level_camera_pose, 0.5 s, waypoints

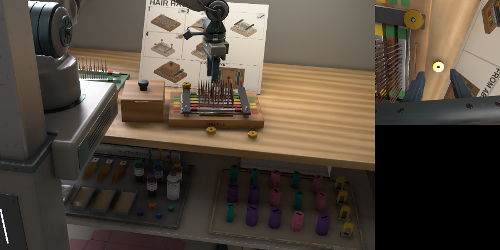R 93 642 1458, 0 100 0, -23 0 97, 44. Base. Camera 716, 1 49 87, 100 -2 0
R523660614500600500477500597044 B500500500

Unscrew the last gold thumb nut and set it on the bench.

R519654612500600500566500575044
